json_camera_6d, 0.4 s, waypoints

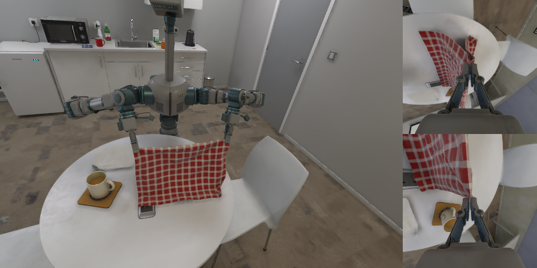R -279 65 818, 18 97 15, 32 9 -94, 2. L 125 29 948, -18 96 20, 38 26 -89, 2. Base. Camera 1562, 10 -81 -57
{"right": {"position": [-0.279, 0.065, 0.818], "rotation": [0.931, -0.215, 0.297, 0.321, 0.090, -0.943], "gripper": 0.002}, "left": {"position": [0.125, 0.029, 0.948], "rotation": [0.907, 0.084, 0.412, 0.380, 0.255, -0.889], "gripper": 0.002}, "base": [0.000, 0.000, 0.000]}

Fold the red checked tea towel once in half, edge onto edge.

{"right": {"position": [-0.225, 0.044, 0.771], "rotation": [0.818, -0.245, 0.520, 0.513, -0.099, -0.853], "gripper": 0.000}, "left": {"position": [0.143, -0.038, 0.960], "rotation": [0.773, 0.076, 0.630, 0.596, 0.252, -0.763], "gripper": 0.000}, "base": [0.000, 0.000, 0.000]}
